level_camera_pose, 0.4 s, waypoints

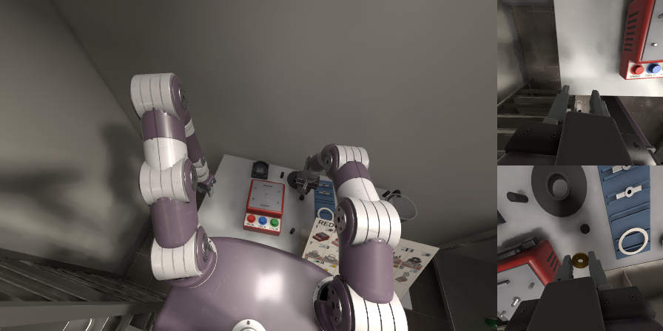R 269 832 452, 1 100 1, 95 0 -32, 31. L -180 714 384, 0 100 -1, 91 0 -43, 39. Base. Camera 965, 0 81 59, 100 0 0
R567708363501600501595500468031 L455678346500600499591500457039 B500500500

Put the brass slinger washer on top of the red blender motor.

R529697359500600500598500479000 L455678346500600500591500457039
